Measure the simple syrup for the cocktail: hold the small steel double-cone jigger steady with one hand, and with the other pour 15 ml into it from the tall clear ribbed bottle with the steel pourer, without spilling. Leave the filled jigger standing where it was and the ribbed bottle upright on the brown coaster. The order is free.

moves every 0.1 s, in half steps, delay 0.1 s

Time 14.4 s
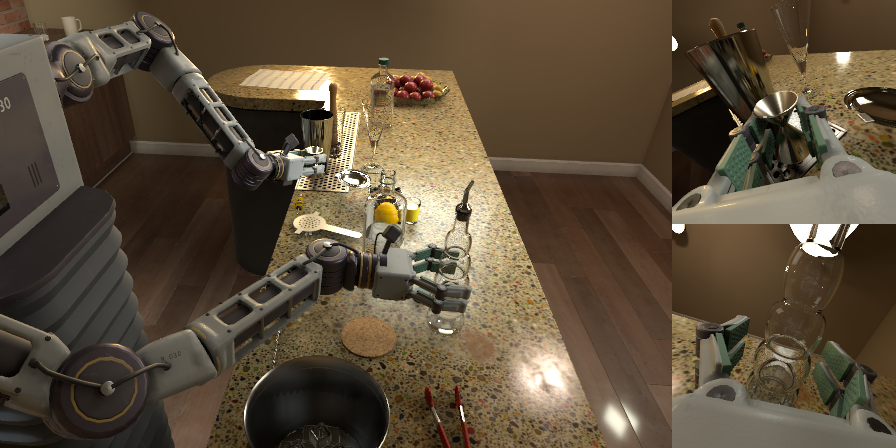C532 R559633421600509498498501400091e434619347 L488639557556526579582500442038e388564556

R496524498
R496512498
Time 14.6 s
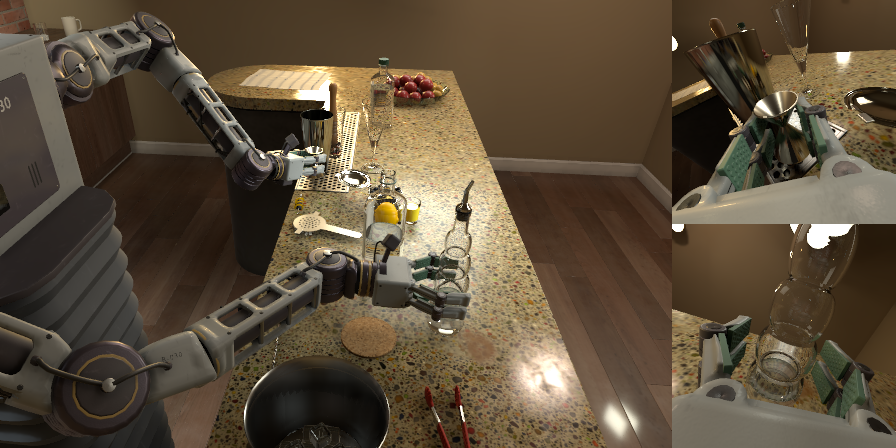C532 R559637421600508498498500400088e434619348 L488640557556526579582500442038e388564556

hold
hold
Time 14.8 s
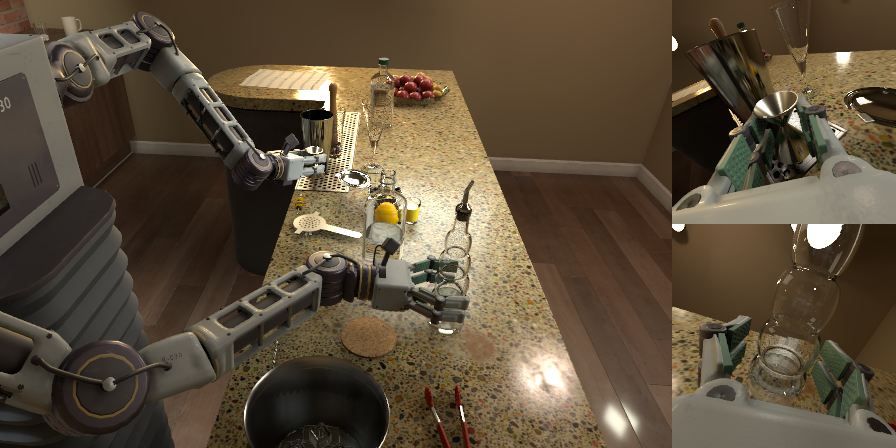C532 R559640421600508498498500400088e433619349 L488639557556526579581500442038e388564556

R498496497501500502460
R498496497500500500460
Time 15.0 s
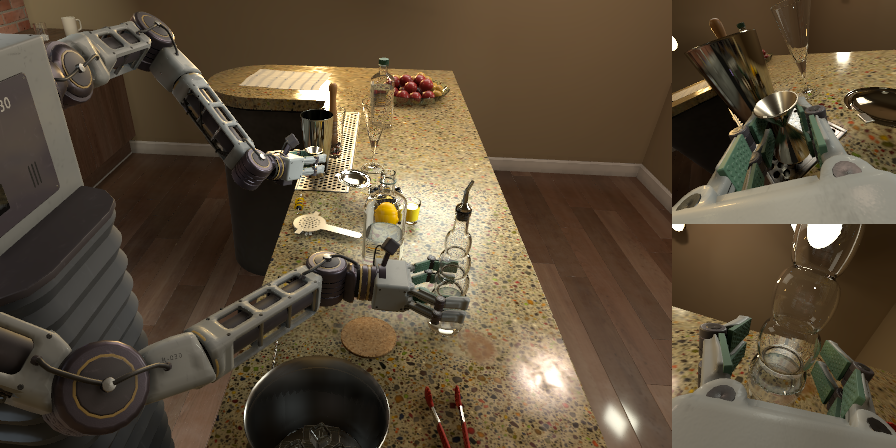C532 R559640421600508498498500400088e433619349 L488639557556526579581500442038e388564556

R496496498500500500460
R496496498500500500460
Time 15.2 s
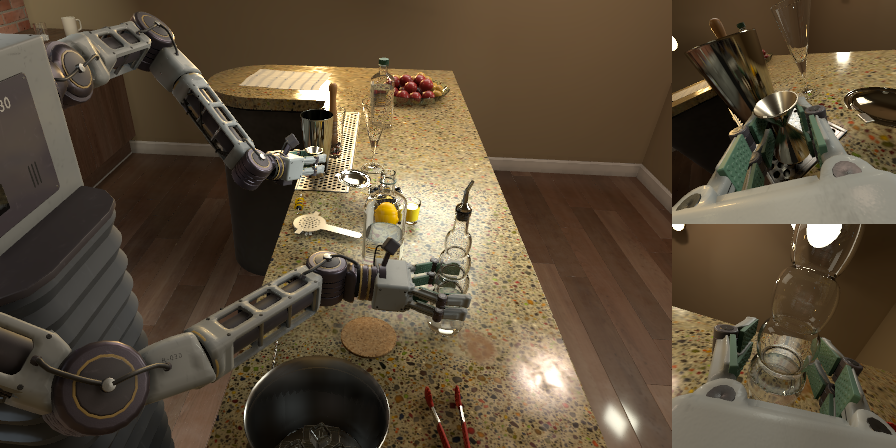C532 R559640421600508498498500400065e433619349 L488639557556526579581500442038e388564556

R496496498500500500490
R496496498500500500490
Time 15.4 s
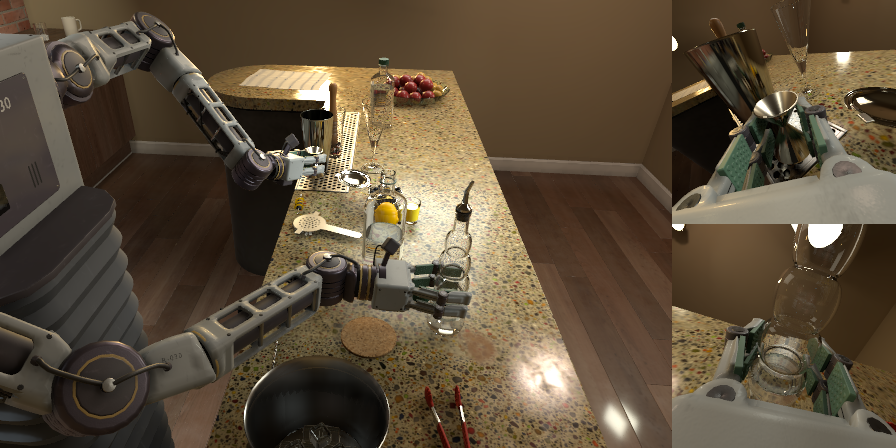C532 R559640421600508498498500400060e433619349 L488640557556526579582500442038e388564556

R498492497500500500490
R498482497
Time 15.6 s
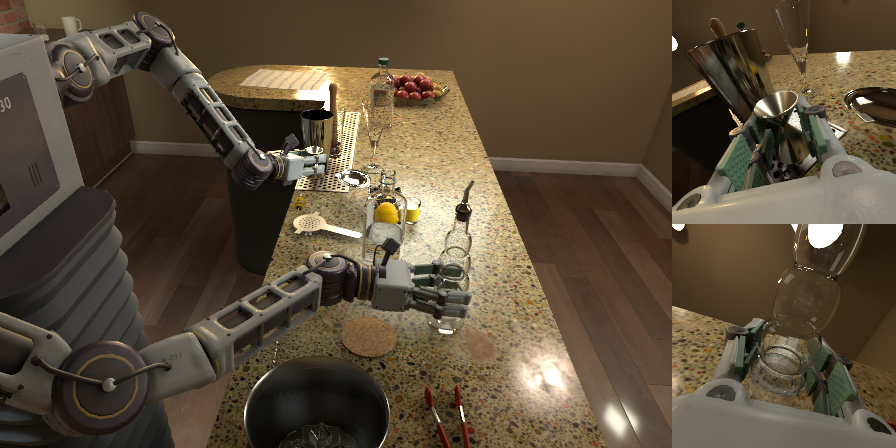C532 R559640421600508498498500400060e433619349 L488640557556526579581500442038e388564556

R498464497
R497438499
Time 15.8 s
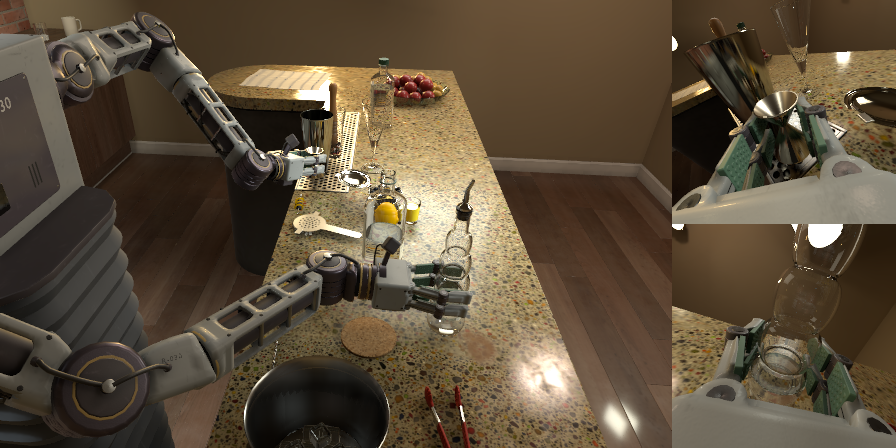C532 R559638421600509498498500400060e433619348 L488640557556526579581500442038e388564556

R494420499
R496412498
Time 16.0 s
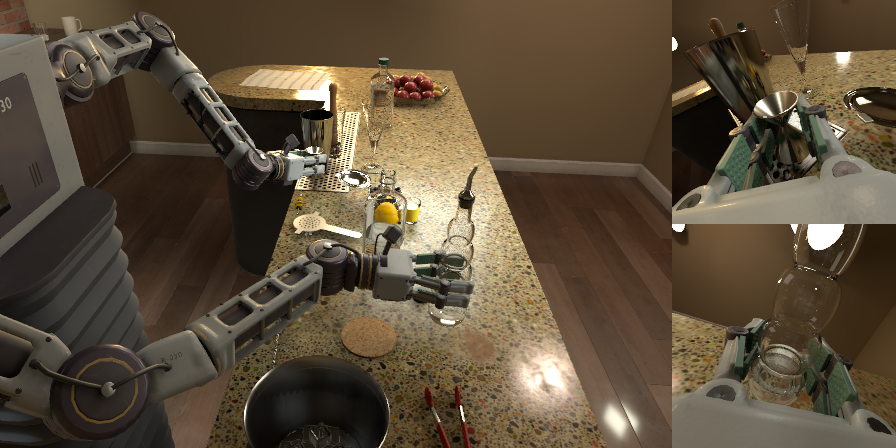C532 R559632421600509498498500400060e434619347 L488640557556526579581500442038e388564556

R498420497
R499440498
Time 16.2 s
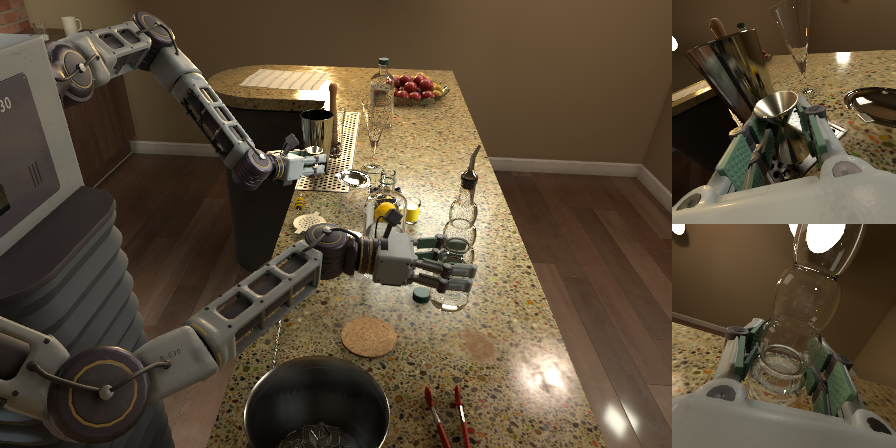C532 R559623421600509498498500400060e435618345 L488639557556526579581500442038e388563556

R498464497
hold
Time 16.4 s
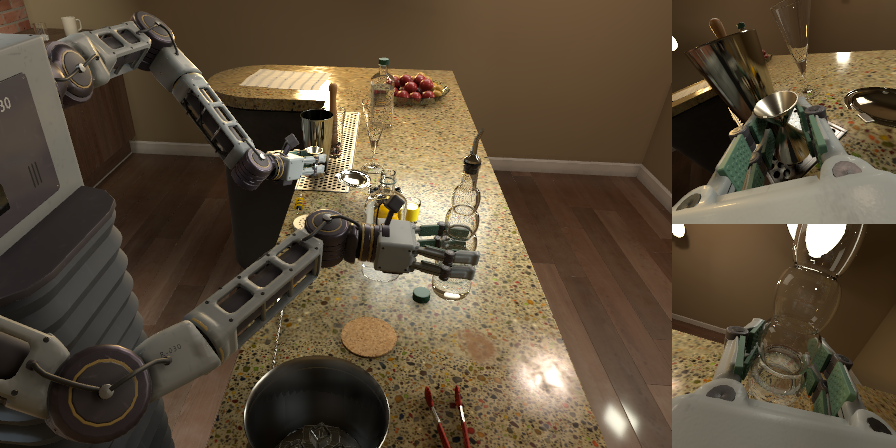C532 R559619421600509498498500400060e436616345 L488639557556526579581500442038e388563556

R496490498
hold
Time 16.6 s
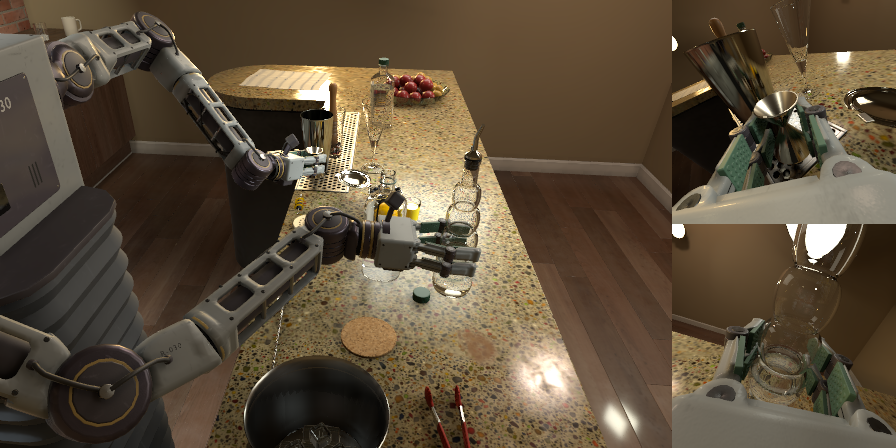C532 R559617421600509498498500400060e436616344 L488640557556526579581500442038e388564556

hold
hold
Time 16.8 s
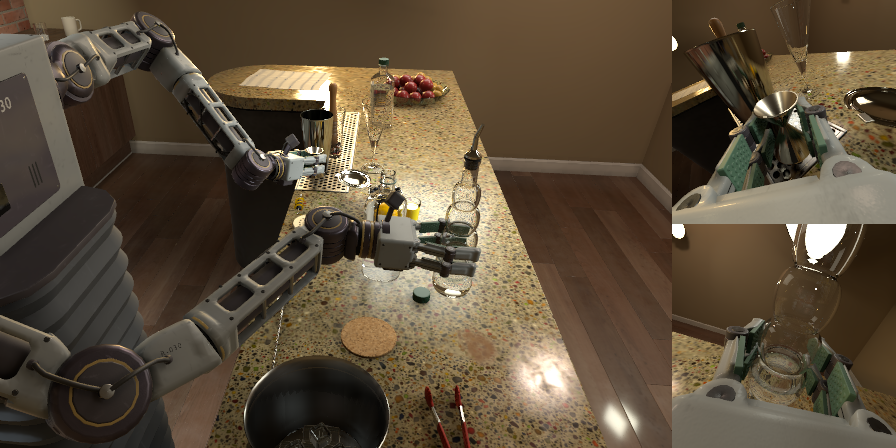C532 R559617421600508498498500400060e436616344 L488640557556526579581500442038e388564556

hold
R495492496
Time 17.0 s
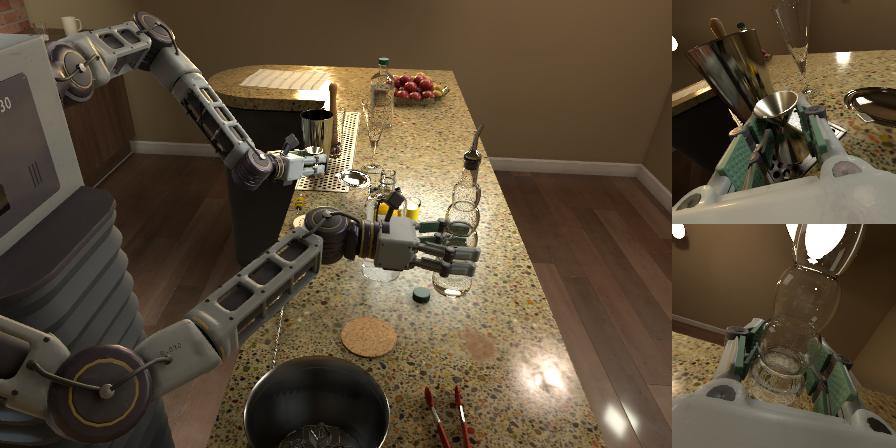C532 R559617421600508498498500400060e436616344 L488640557556526579581500442038e388564556

hold
R495492496
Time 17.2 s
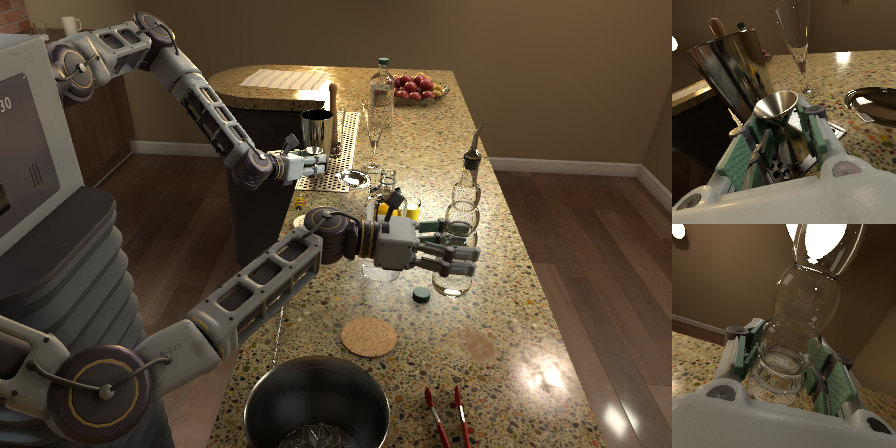C532 R559617421600508498498500400060e436616344 L488640557556526579581500442038e388563556

hold
hold
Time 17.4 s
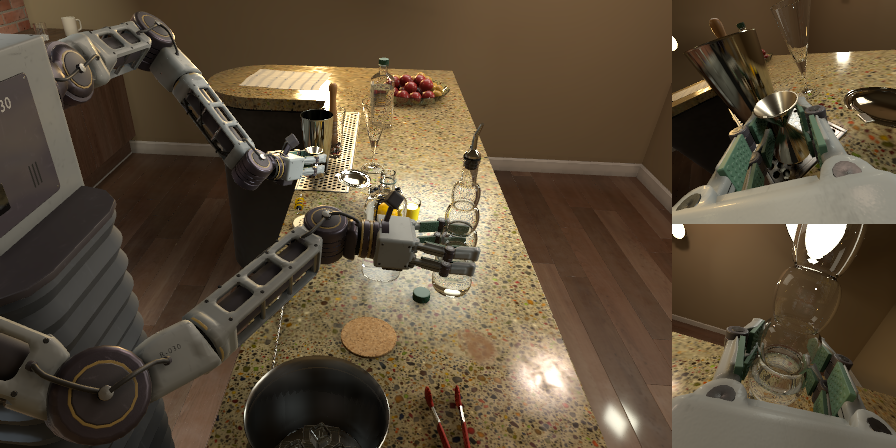C532 R558617421600508498498500400060e436616344 L488639557556526579581500442038e388563556

R486494500 L496496491500502500500
R471494502496500500500 L495496482500504500500
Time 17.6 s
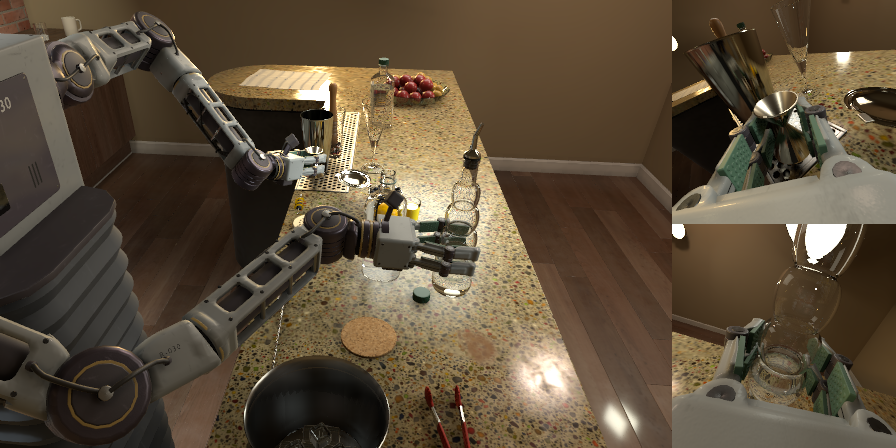C532 R558617421600508498498500400060e436616344 L488640557556526579581500442038e388563556

R450496504483496499500 L493494464500508500500
R438494507472492497500 L492494448500512500500
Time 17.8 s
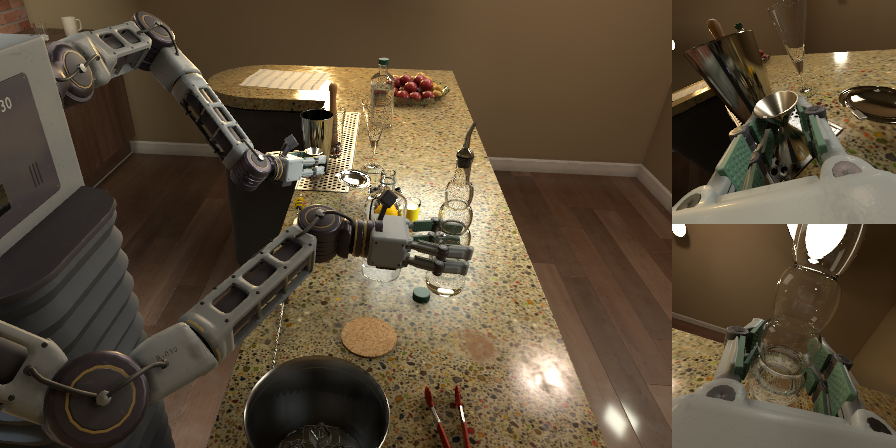C532 R555617421600509498498497400060e436617343 L488640555558526578580500440038e388563556

R435494506466490496500 L493494433502516499500
R441494507465490494500 L492494424502520499500
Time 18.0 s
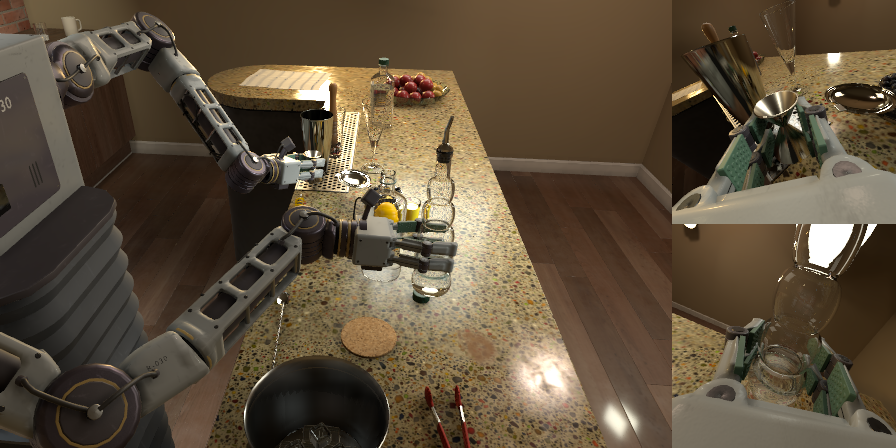C532 R548617423600508501502485401060e434619339 L487639549561526574577500436038e388564556

R448496508463490495500 L492494422500520500500
R449496509462488493500 L492496422500520500500
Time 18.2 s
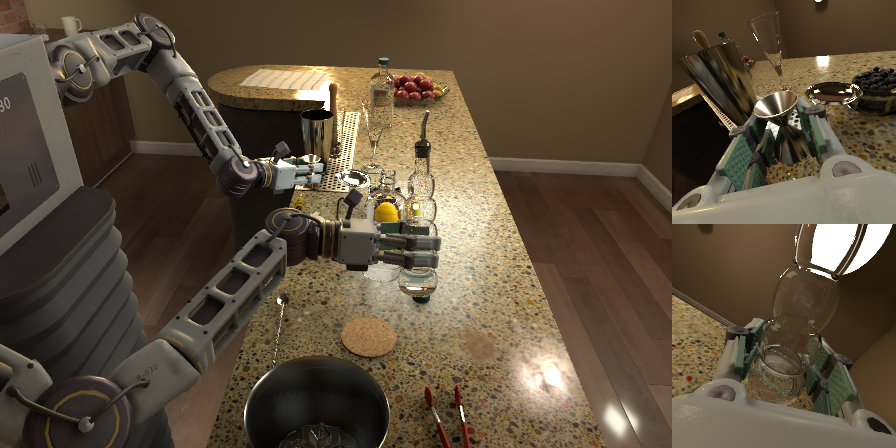C532 R542617424600506504505472404060e433619335 L487639540567525570572500431038e388564556

R449494509462488493500 L492496422500520500500
R451496508464490492500 L491496420500520500500
